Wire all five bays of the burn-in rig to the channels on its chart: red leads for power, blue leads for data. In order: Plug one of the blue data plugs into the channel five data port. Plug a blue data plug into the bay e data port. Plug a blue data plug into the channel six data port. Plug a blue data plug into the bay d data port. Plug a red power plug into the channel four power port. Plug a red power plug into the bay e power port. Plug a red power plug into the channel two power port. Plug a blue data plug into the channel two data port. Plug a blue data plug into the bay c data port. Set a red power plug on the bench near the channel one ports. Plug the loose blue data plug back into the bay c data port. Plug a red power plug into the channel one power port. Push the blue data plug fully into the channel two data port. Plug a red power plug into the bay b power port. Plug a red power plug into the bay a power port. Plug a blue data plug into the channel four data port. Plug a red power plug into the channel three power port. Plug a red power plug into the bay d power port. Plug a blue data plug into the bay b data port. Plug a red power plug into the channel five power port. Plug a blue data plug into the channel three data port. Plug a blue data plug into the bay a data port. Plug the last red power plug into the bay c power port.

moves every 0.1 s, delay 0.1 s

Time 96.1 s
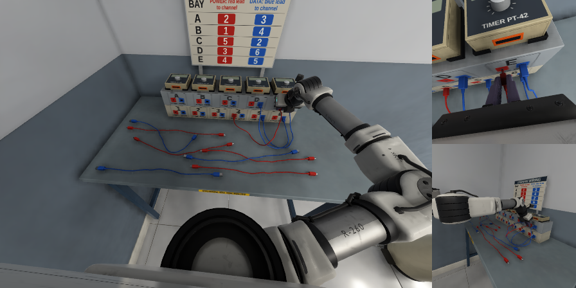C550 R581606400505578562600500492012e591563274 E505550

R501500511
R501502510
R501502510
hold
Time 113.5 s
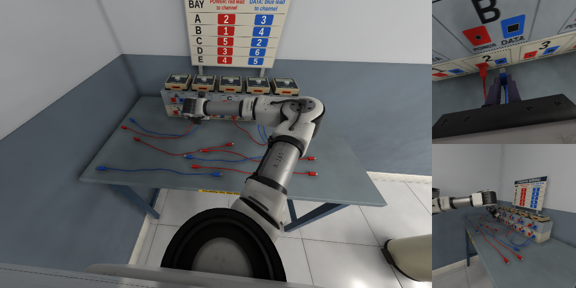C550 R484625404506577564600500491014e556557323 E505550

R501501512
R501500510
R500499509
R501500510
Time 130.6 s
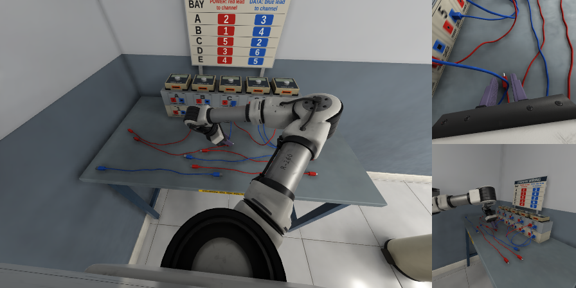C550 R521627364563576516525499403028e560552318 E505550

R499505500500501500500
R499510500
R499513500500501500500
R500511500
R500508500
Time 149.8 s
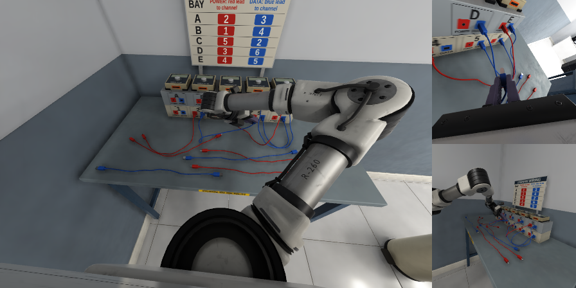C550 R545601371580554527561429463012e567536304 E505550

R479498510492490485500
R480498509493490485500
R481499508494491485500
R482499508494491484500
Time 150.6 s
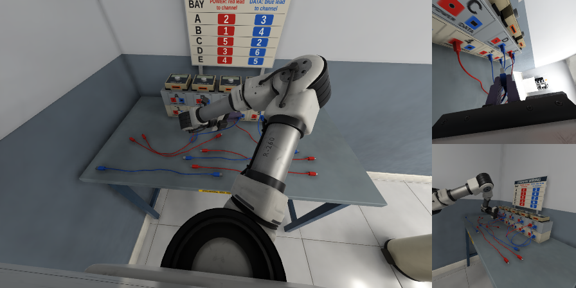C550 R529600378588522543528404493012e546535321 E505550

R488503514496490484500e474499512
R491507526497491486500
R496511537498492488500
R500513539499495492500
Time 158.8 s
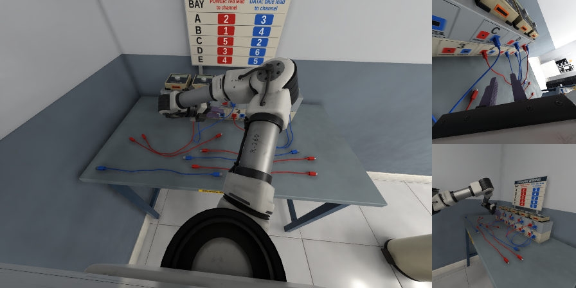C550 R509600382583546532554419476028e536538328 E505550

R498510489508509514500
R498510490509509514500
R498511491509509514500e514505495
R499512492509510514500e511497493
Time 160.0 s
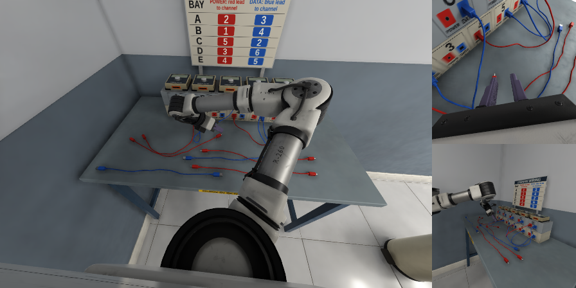C550 R508616373559575531565478427028e553546322 E505550

R500524515510507508500
R501521513507505505500
R500515508504503503500
R500509503502501502500
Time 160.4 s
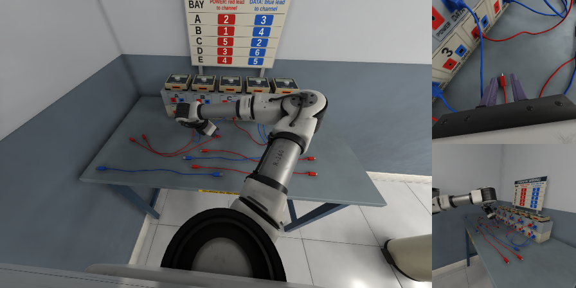C550 R507625378554577535559496419028e555553323 E505550

R500505500501500501500
R500502500
hold
hold
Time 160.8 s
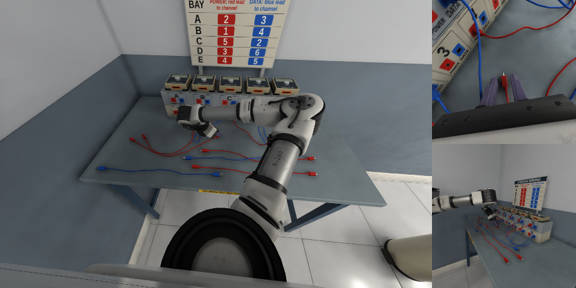C550 R507628379553577536558499418028e555555323 E505550

hold
R500504500
R500510501500501500500
R500512501
R500511500
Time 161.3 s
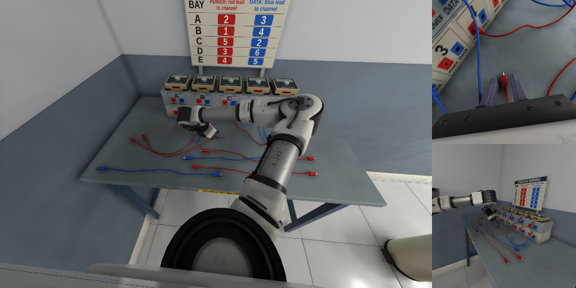C550 R507629379553577536557499418028e555556324 E505550

R500508499
R500505500
hold
hold
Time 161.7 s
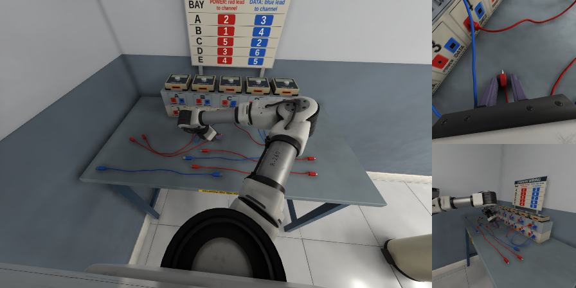C550 R507633379553577536557499418028e554558325 E505550

R500503500500500500472
hold
hold
hold
hold
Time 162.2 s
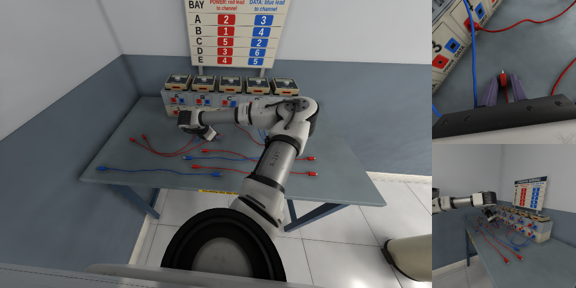C550 R507633379553576536557499418028e554558325 E505550

hold
hold
hold
R500492498500499500500
R498481497
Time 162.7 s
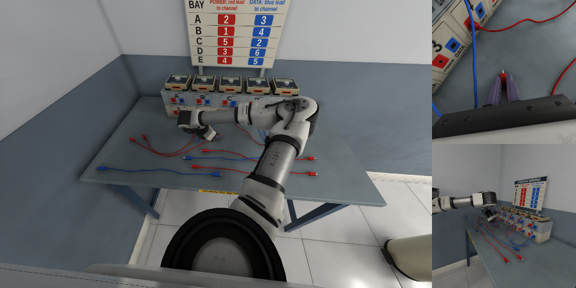C550 R507632379553576536557499418012e554558325 E505550

R492468496501498500500
R485463496500497500500
R473464501500493499500
R463471508500489499500
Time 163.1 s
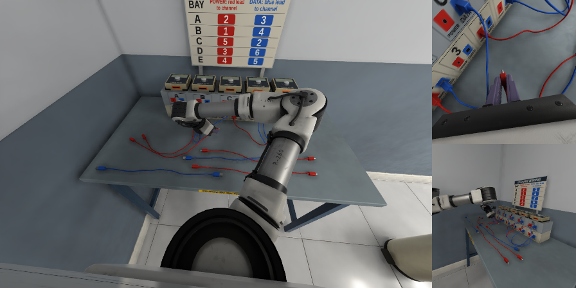C550 R503619378552576539560500420012e554552323 E505550

R457482515500485500500
R457492521500482500500
R458499523500481500500
R458502523500481500500
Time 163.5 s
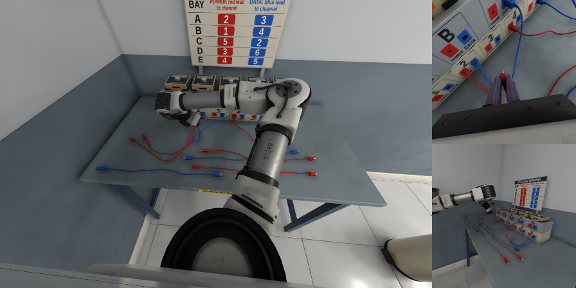C550 R485613384542576549577499436012e545548327 E505550

R457504523500481500500
R457505522501481501500
R457507522501481501500
R458509523500481500500
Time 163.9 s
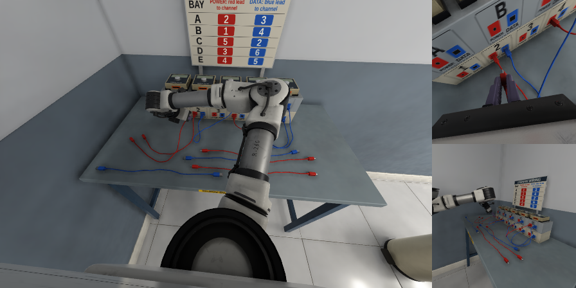C550 R468614394528576559591499458012e536551332 E505550

R458513523500481500500
R459515523500482500500
R467518521500485501500
R477518518501489501500
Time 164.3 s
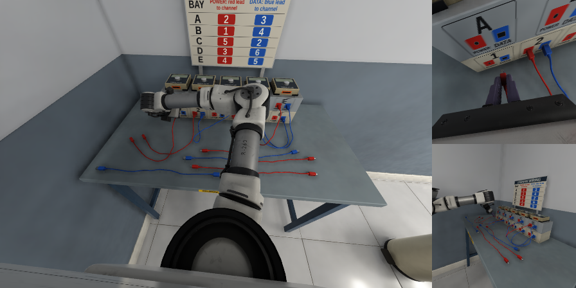C550 R450620403512576563599499483012e528556336 E505550

R488516513501493501500
R496511508
R499506504500499500500
hold
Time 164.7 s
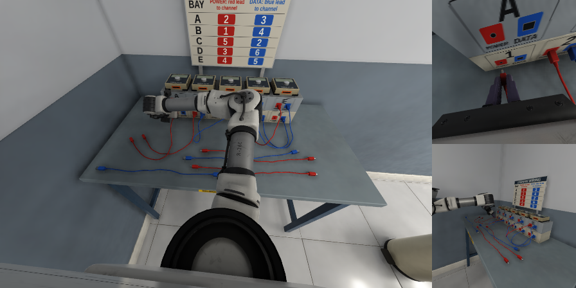C550 R446626408506576565600500491012e524561338 E505550

R500501500
hold
hold
hold
R501499505
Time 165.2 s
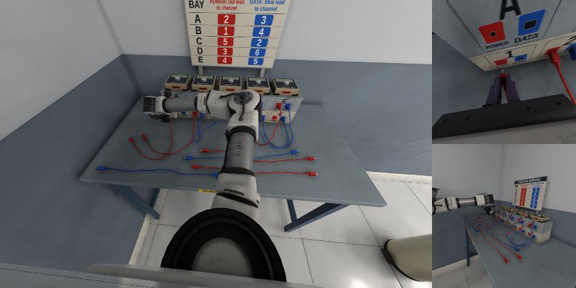C550 R446626408506576565600500491012e524561338 E505550

R502499510
R502500511
R501501510
R501500509
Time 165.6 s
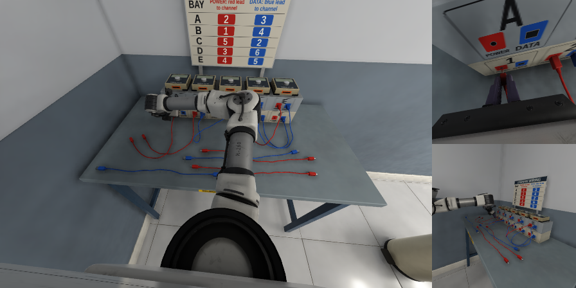C550 R447626412506576565600500491012e524562338 E505550

R501500508
R501500508
R501500509
hold
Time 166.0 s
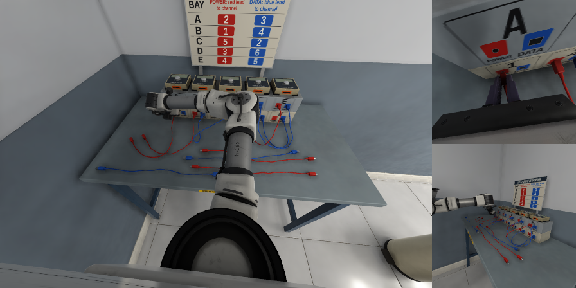C550 R446626414506577564600499491012e522562339 E505550

hold
hold
R501500505
R501500506
R501501507
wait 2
R501501503
R501501499
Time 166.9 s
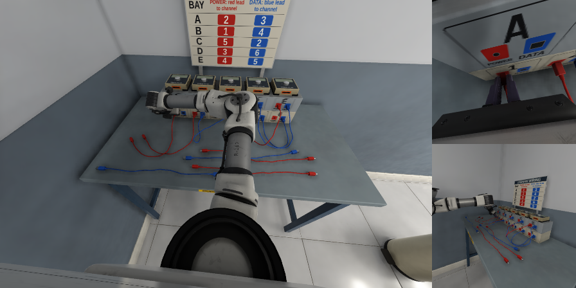C550 R446626415506577564600499491012e522563339 E505550

hold
hold
R501500498
hold
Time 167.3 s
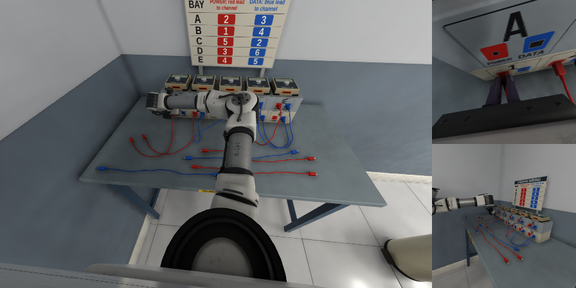C550 R447626415506576565600500492012e523562338 E505550

hold
R500499500500500500500
hold
hold
hold
R500500499500500500516
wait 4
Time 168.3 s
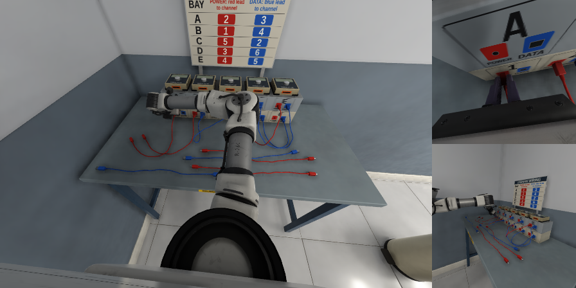C550 R446626415505576565600500492019e523562338 E505550

hold
R501499500
R502493497
R505486492
R515480489
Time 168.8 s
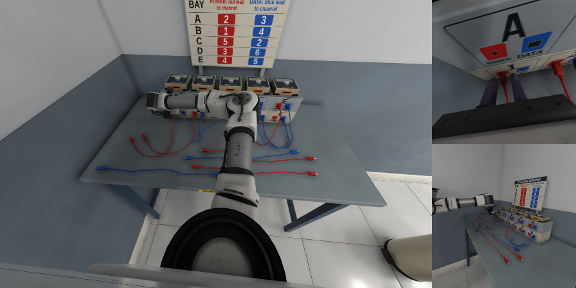C550 R447625414506576565600500492028e523562338 E505550

R529478488
R542482488
R549488487499500500500
R552495487
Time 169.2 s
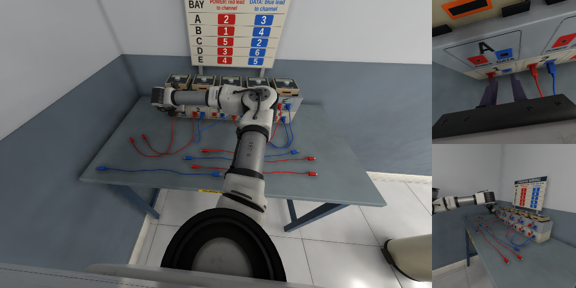C550 R458616409505576565600500492028e535556334 E505550

R553500488
R545506491499500500500e535495478
R535512495e525501484
R521513500
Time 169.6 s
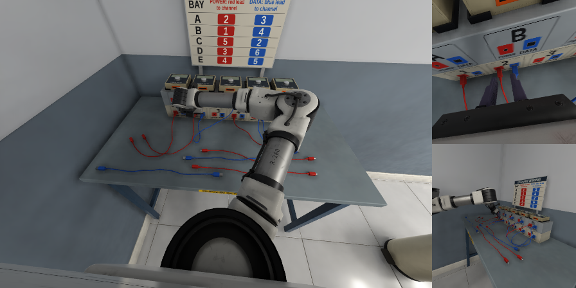C550 R478616404505576564600500492028e553553324 E505550

R510511503
R503507503
hold
hold
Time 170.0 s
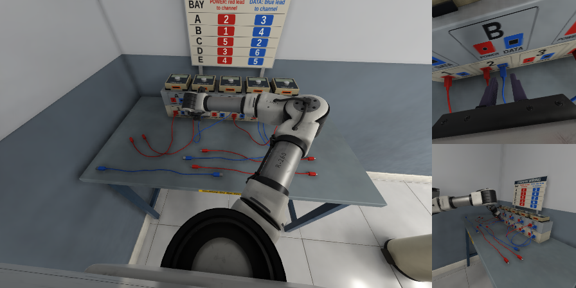C550 R484620405505577564600500492028e557556322 E505550

hold
R500507506
R501513512
R501514513499500500500
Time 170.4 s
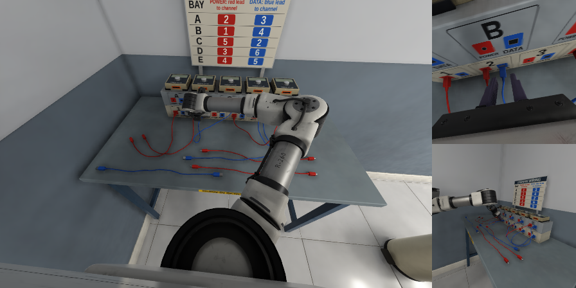C550 R484621406505577564600500492028e556556323 E505550

R501509510
R500505506
R500503503
R500502502
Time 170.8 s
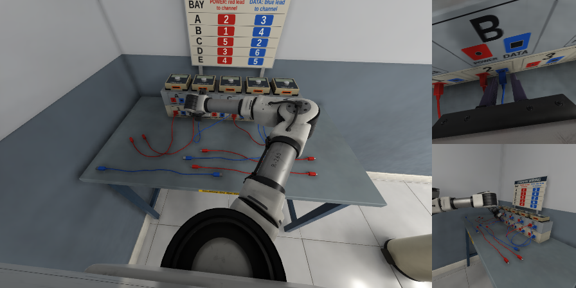C550 R485626410505577563600500492028e555559324 E505550

hold
hold
R500500500500500500472
hold
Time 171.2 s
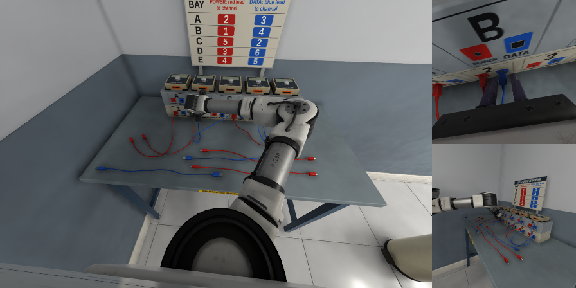C550 R485626410505577563600500492028e555560325 E505550

hold
hold
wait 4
R500499501
R500499503
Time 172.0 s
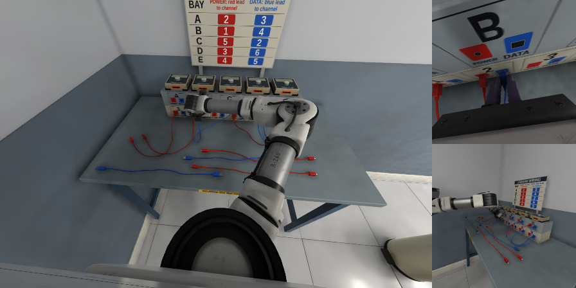C550 R485626410505577563600500492014e555560325 E505550

R501499504
R501500506
R501500507
R501500507
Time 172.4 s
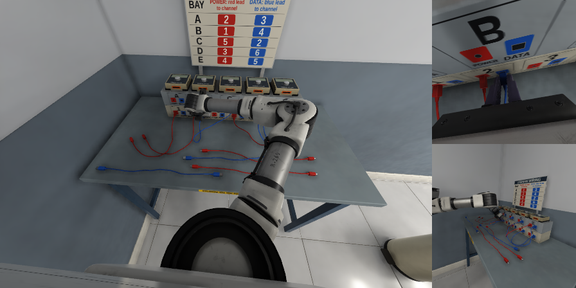C550 R485626411505578563600500492014e554560325 E505550

hold
hold
R501500502
R500500500
R500500499
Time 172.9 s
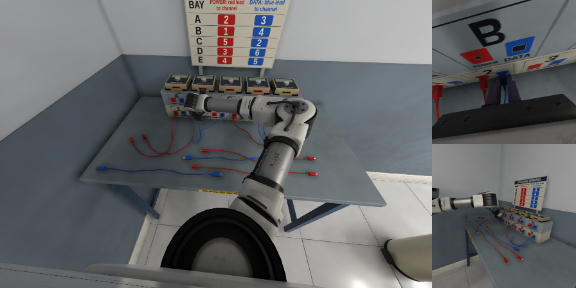C550 R485626411505578562600500492014e554560325 E505550

hold
hold
R500500499500500500514
hold
hold
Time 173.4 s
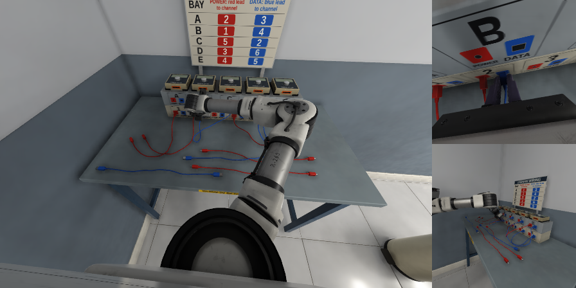C550 R485626411505577563600500492014e554560325 E505550

hold
R500499500
hold
R498496498
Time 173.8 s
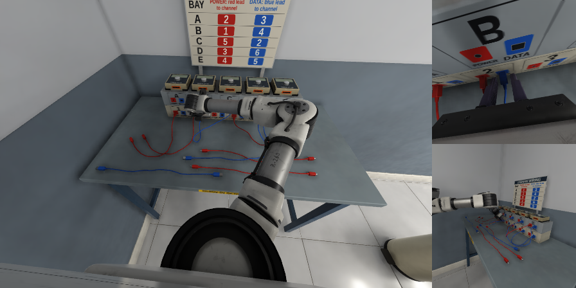C550 R485626411505577563600500492028e554560325 E505550

R495490493500498500500
R486484488500496500500
R475481484500494500500
R464481482500491500500e490486503
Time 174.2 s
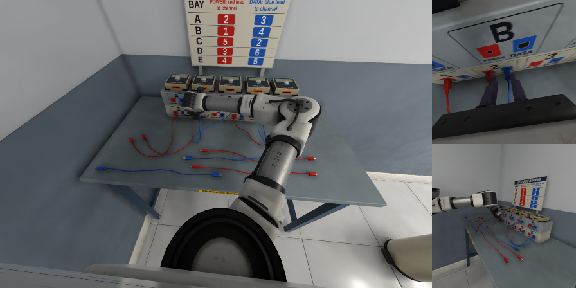C550 R481622407503577563600500496028e555558324 E505550

R457483480500489500500
R453487480500489500500
R450491479500489500500
R450495480500488500500
